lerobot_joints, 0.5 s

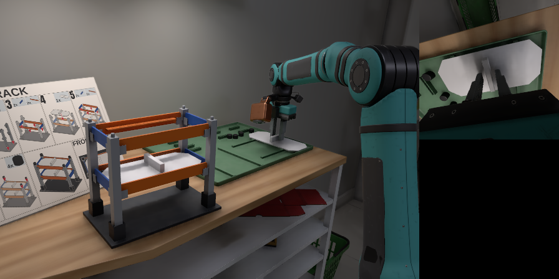R joints 58 14 89 0 76 -123, 452 -623 34, 0 0 -100, -91 42 0, 28. Camera 220 653 446, 34 -88 -33, -93 -38 4
{"j1.pos": 57.9, "j2.pos": 14.1, "j3.pos": 89.5, "j4.pos": 0.1, "j5.pos": 76.1, "j6.pos": -123.3, "grip.pos": 25}

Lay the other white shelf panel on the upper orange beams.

{"j1.pos": 57.8, "j2.pos": 14.3, "j3.pos": 89.6, "j4.pos": -0.1, "j5.pos": 76.1, "j6.pos": -123.2, "grip.pos": 0}
